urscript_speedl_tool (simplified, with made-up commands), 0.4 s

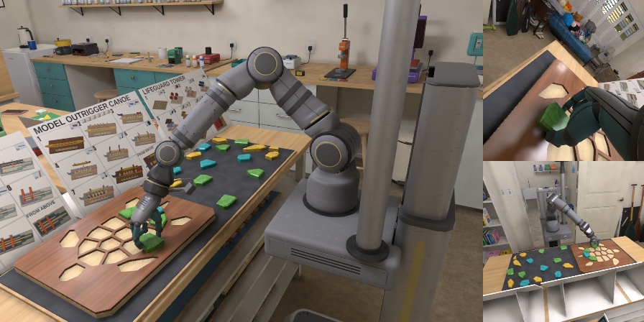R -249 544 699, 0 100 0, -66 0 -75, 26, tips 13 11 105, 13 62 105, 6 37 58. Base. Camera 589, -2 44 90, 100 4 0

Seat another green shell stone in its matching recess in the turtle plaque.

speedl(in_tool([-0.002, 0.002, -0.023, 0.00, 0.00, 0.00]), a=5)
rq_move(219)
set_thumb([0.000, 0.000, 0.000])
set_index([0.000, 0.000, 0.000])
set_middle([0.000, 0.000, -0.010])
set_base([0.000, 0.000, 0.000])
